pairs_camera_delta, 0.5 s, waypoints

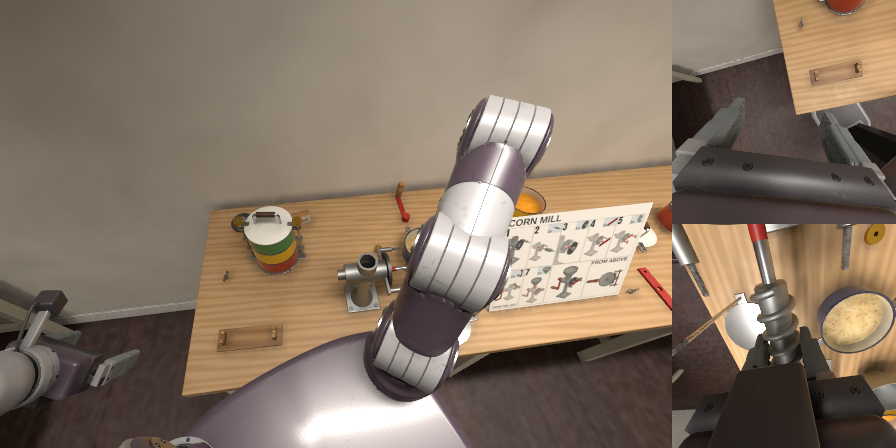R 256 113 792, 1 65 76, -13 -75 64, 40. L -395 212 493, -9 20 98, 95 32 2, 94. Base. Head -27 53. Camera 864, 0 -60 -80

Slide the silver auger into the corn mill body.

R: position x=-50 y=+5 z=-6 rotation rx=-0.2 ry=-0.3 rz=+0.1 grip=-10 | L: position x=-1 y=+0 z=+0 rotation rx=+0.1 ry=+0.1 rz=-0.1 | base forward=+0 left=+0 turn_left=+0.0
